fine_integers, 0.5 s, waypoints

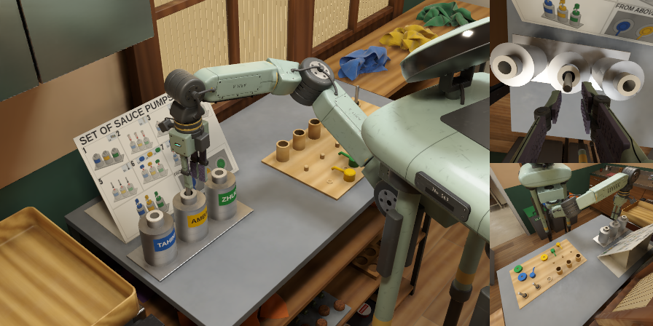R 521 411 193, 0 0 -100, 43 -90 0, 28. Base. Camera -486 831 1042, 70 -39 -60, -50 -86 -3
52071,41131,19311,-30624,-6977,-1,2784,0,0,0

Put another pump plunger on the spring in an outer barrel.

51923,25869,19761,-30761,-6437,98,2776,-23,-19,0
